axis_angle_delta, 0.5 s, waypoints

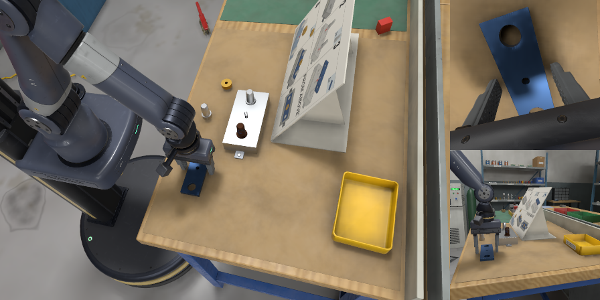R 410 -20 876, -1 0 -100, -100 1 1, 66. Base. Camera 694 -374 1678, -24 45 -86, 96 24 -15

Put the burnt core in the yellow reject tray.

position: 1.3 1.9 8.3; rotation: 0.25 -0.08 -0.96 9.4; gripper: 3.8
base: 0.0 0.0 0.0
